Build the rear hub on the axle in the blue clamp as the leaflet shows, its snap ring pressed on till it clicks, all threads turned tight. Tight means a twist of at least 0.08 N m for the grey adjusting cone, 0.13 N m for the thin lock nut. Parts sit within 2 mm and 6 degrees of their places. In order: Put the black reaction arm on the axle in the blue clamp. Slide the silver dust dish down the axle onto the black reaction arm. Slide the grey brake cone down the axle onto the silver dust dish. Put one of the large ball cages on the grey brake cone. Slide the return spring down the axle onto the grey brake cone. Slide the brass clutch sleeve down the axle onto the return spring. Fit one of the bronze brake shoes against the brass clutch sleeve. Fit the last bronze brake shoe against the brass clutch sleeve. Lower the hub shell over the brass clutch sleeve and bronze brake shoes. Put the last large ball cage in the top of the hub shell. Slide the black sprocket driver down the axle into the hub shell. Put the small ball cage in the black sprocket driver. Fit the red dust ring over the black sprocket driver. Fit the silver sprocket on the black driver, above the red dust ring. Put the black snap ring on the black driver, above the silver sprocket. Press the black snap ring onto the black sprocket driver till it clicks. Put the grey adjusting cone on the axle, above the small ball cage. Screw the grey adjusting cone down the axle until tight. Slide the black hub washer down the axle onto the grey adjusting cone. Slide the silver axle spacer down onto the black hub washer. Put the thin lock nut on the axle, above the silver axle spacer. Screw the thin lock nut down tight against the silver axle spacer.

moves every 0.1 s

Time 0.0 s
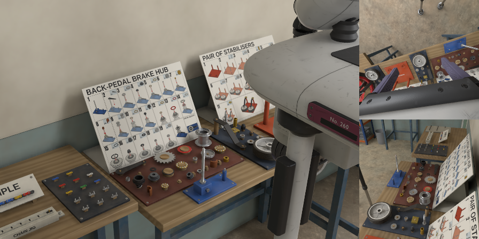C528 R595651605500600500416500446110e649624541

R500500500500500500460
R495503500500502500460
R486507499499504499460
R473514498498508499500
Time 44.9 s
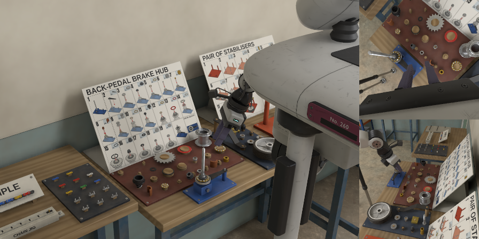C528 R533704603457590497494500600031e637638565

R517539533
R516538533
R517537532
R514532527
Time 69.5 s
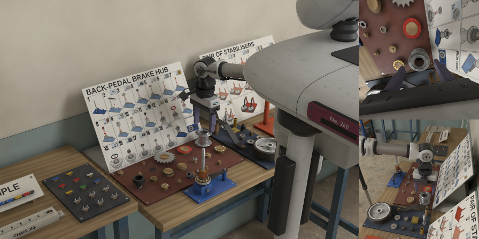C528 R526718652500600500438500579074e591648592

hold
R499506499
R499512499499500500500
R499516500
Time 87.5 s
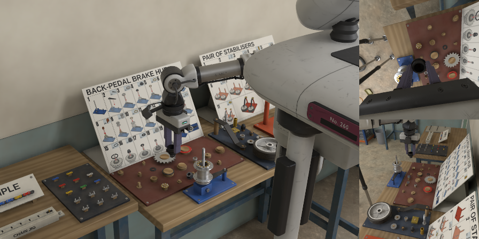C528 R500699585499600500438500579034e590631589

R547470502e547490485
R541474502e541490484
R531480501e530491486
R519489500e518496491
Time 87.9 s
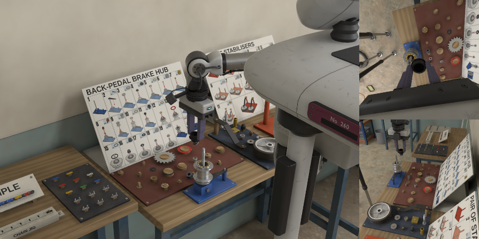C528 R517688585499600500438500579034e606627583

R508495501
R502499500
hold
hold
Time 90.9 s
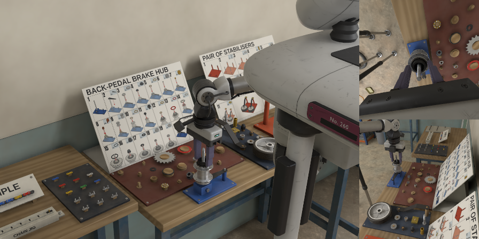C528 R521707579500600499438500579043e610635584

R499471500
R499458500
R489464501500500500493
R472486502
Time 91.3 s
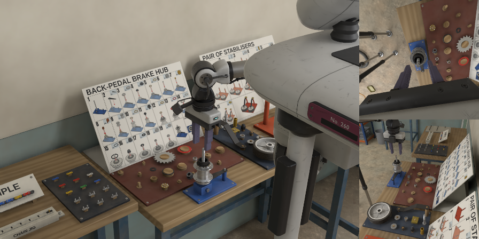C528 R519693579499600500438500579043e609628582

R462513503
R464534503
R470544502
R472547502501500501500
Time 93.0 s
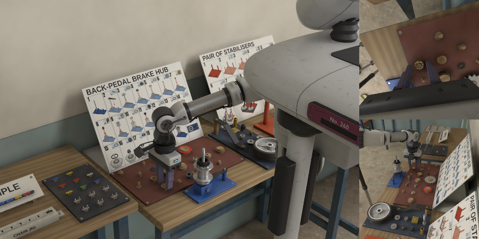C528 R491731581500600500438500579036e577648594

R500506500
hold
hold
R500500500500500500482
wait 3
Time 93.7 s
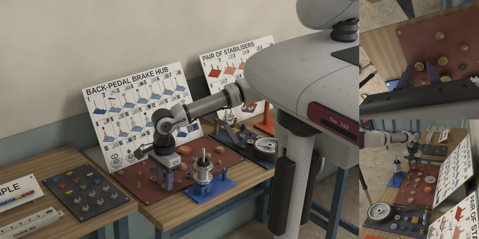C528 R491733581500600500438500579035e576648594

hold
hold
R500498500
R500490500
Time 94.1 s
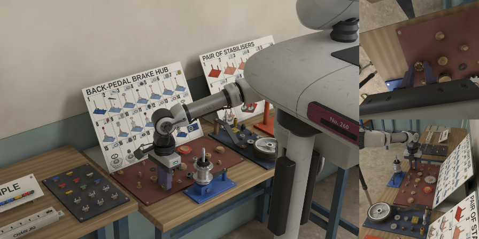C528 R491733581500600500438500579024e576648594

R502480500
R508468499
R516459498
R522454497
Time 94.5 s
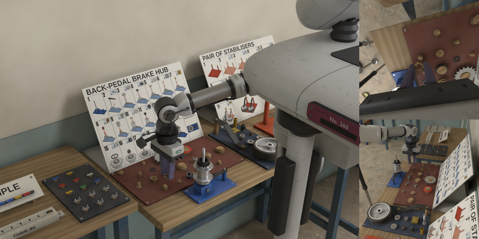C528 R495720581500600500438500579024e581641593

R526454497499500500500
R527455497e532478490
R528455496e532481489
R530458496
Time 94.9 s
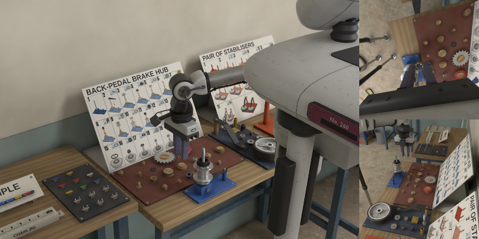C528 R504704580499600500438500579024e594632589

R532464496
R530478496
R524490497
R514498498
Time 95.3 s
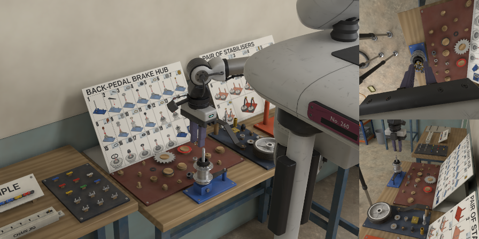C528 R518691578499600500438500579024e607627583

hold
hold
hold
R504504503
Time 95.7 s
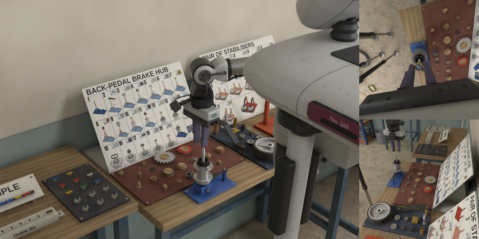C528 R519691577500600500438500579024e608627583

R508509504
R507510503
R504508502
R501506501
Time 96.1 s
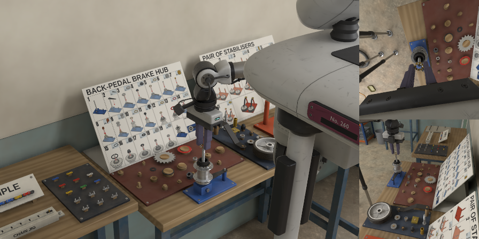C528 R521694578500600499438500579024e611629582

R500507501
R500510500
R500515500
R500520500
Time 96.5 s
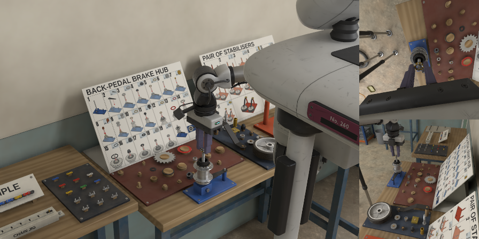C528 R521698579500600499438500579024e610631583

R500522500
R500518500
R500511500
hold
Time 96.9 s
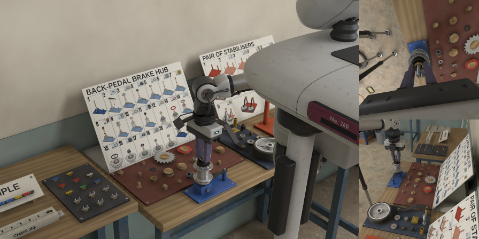C528 R521706579500600499438500579024e610634584

hold
R500500500
hold
R500501500500500500510
R500500500500500500509
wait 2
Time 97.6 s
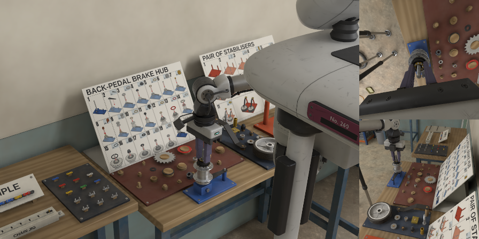C528 R521706579500600500438500579028e610634584

hold
hold
R500499500
R500491500
R500480501
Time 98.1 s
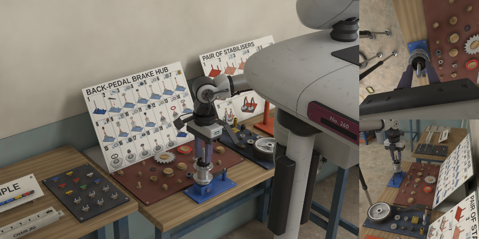C528 R521705579500600500438500579033e610633584

R499467505
R497461513500500500530
R494473528
R490492542
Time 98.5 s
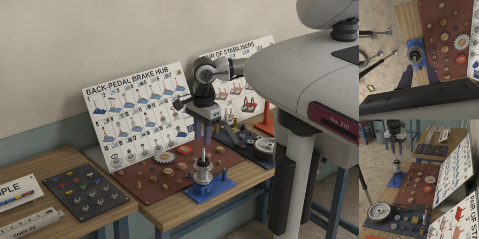C528 R520692584500600500438500579033e610628582

R489511548
R489523547
R490531544
R490534542
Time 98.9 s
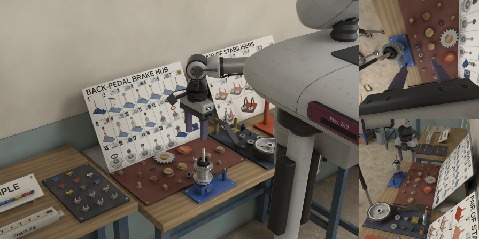C528 R516699604500600499438501579063e603634586

R490535541
R490536540
R491536540
R491536540
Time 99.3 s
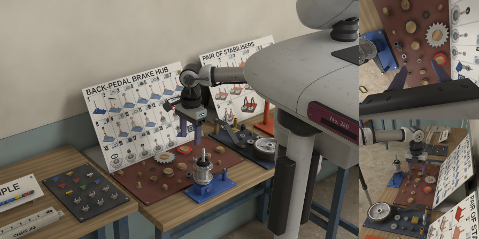C528 R512714620500600498438501579063e596643591

R490535540
R490533538
R493527531502500500500
R495519522
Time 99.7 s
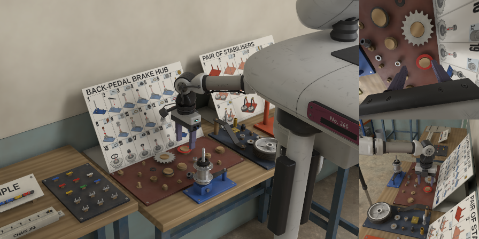C528 R509726634500600498438501579063e586652593

R497510511
hold
hold
R500500500
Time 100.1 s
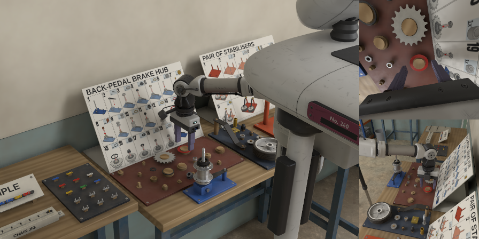C528 R508729638500600500438500579063e584653593

R500501501
R500506500
R500511499
R500512499
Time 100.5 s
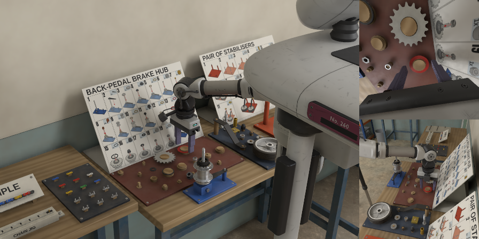C528 R508732638500600500438500579063e584654593

R500508500
R500504500
R500502500499500500500
hold
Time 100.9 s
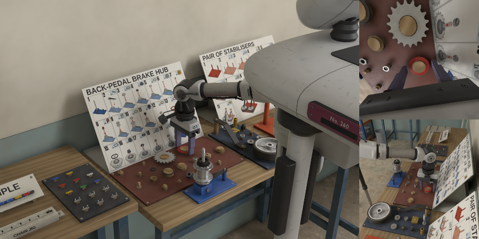C528 R508734638500600499438500579063e583656593

R499500500500500500483
hold
hold
hold
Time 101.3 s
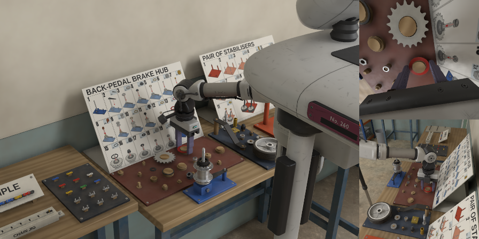C528 R508734638500600499438500579051e583656593

hold
hold
R501495500
R501486500
R502475493
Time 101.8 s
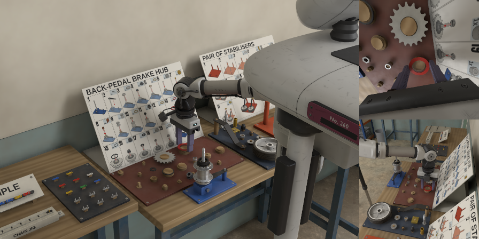C528 R508731638500600499438500579051e584654593

R504467481
R507463469
R509464462499500500500
R510466459
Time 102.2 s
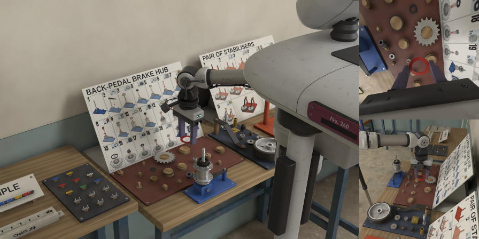C528 R511715625499600500438500579051e592645592

R510467458
R510466458
R510466458499500500500
R510466458
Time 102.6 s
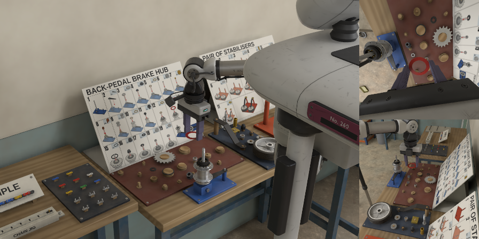C528 R515701608499600500438500579051e601636588

R509467458
R510471456
R511479452e516489490
R511491453e515495492
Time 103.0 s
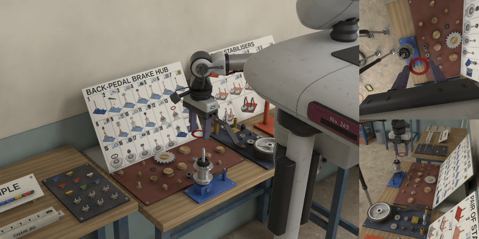C528 R519691592499600500438499579051e608628583

R510504458e511500495
R507517470e506505499
R503528485e502512503
R501532496499500500500e500512504
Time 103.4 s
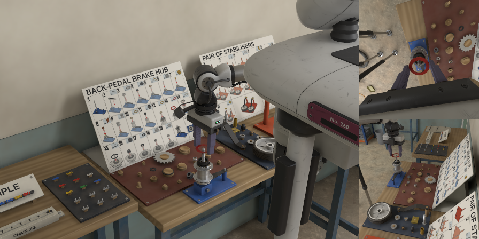C528 R522699579500600500438500579051e611630582

R500529500e498512504
R500519500
R500508499
R500502500
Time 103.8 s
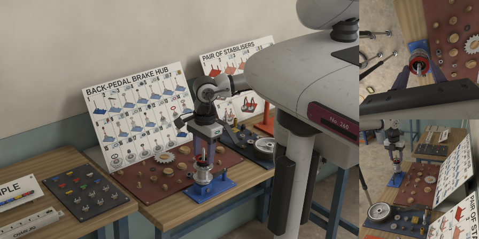C528 R521705579499600499438500579051e610634583

R500500500
hold
R500501500
R499503500
R499505500
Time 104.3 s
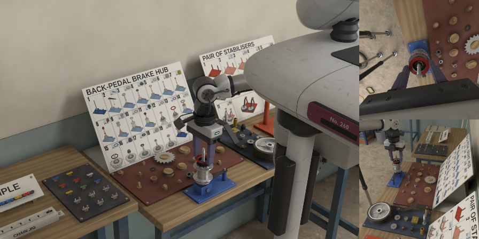C528 R521706579499600499438500579051e610634584

R500506500
R500507500
R500507500
R500506500
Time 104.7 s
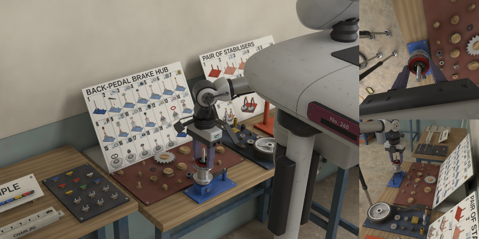C528 R521709579499600499438500579051e610635584

R500503500
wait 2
R500501500500500500510
R500501500500500500509
hold
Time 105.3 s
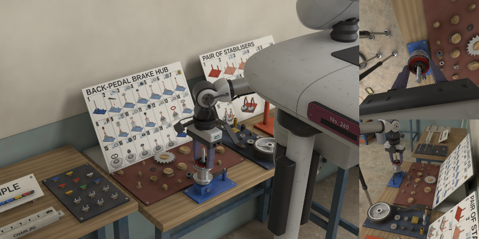C528 R521709579499600500438500579054e610635584

hold
hold
hold
R500495500
R500486500
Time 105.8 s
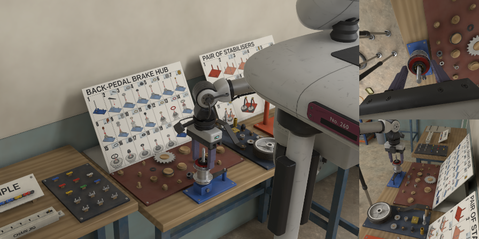C528 R521709579499600499438500579060e610635584

R499474502
R496463505
R490465515500497500527
R480478528500492500500
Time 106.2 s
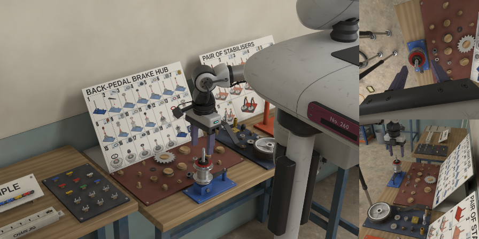C528 R520696581499600500437500578060e609630583

R473492538500489500500
R471502542500488500500
R472510541501489500500
R473519539501488500500
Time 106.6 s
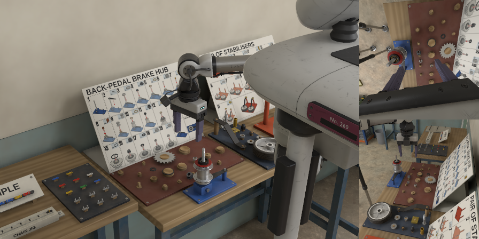C528 R509696598499600499426500567086e598633588

R475528536501488500500
R478535532501489500500
R480539529501489500500
R482541527501489500500
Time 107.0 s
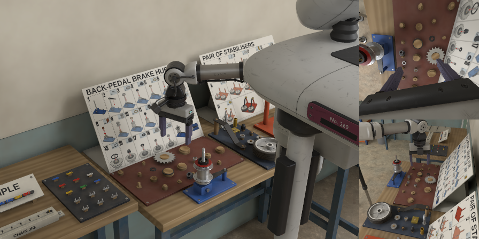C528 R499708611500600499416500554087e586641592

R482541526501489501500
R482540526501489501500
R485535523501491500500
R488527517501493500500
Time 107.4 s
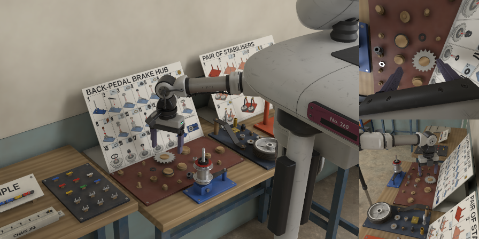C528 R492724622500600499409500541087e576651594

R493517510501496500500
hold
hold
hold
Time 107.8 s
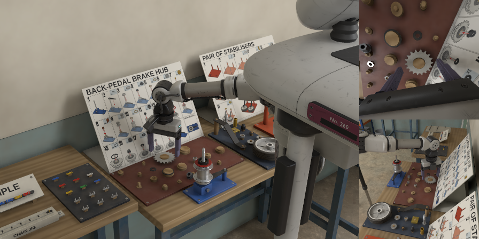C528 R490729624500600500407500537087e573654594

R500507500
R500513500499500500500
R500514500
R500510500
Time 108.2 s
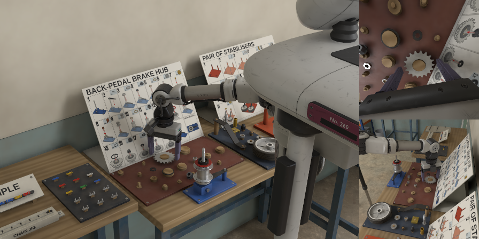C528 R490733624500600499407500538087e573656594

hold
hold
R500500500
R500500500500500501483
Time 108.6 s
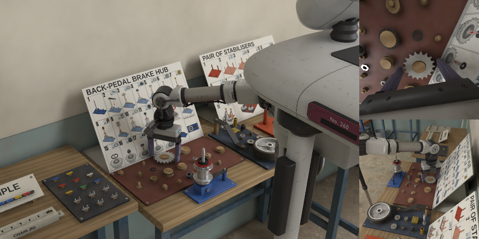C528 R490734624500600499407500537087e573656594

hold
hold
hold
hold
hold
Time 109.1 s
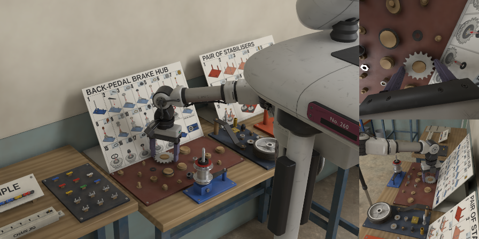C528 R490734624499600499407500537075e573657594

R500494500500500500494
R500484500
R505472493
R513464482
